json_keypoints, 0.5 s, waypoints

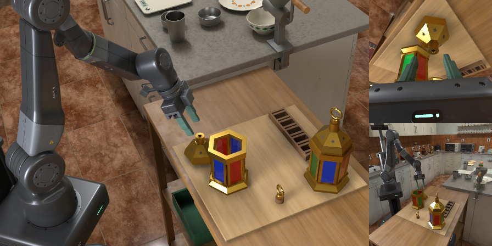R 382 308 956, 41 1 -91, -4 100 -1, 50. Base. Camera 811 -728 1976, -30 68 -67, 94 33 -8
{"arm": {"points": [333.1, 306.6, 1065.9, 383.2, 272.9, 956.4, 380.2, 343.0, 955.9]}, "base": [0.0, 0.0, 0.000]}

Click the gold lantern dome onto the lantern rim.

{"arm": {"points": [333.4, 308.4, 1048.6, 384.3, 278.4, 938.5, 378.0, 347.8, 938.8]}, "base": [0.0, 0.1, 0.000]}
